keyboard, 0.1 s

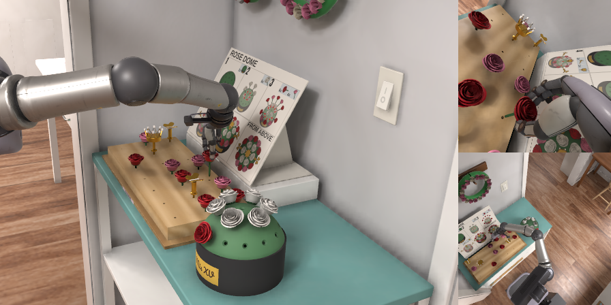R -33 539 1280, 0 100 0, -21 0 98, 36, tips 12 14 104, 20 63 105, 5 62 105, -8 34 51. Base. Camera 1503, 1 39 92, 100 -3 0

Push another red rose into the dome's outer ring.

> r3 x15 ring 0 0 -2
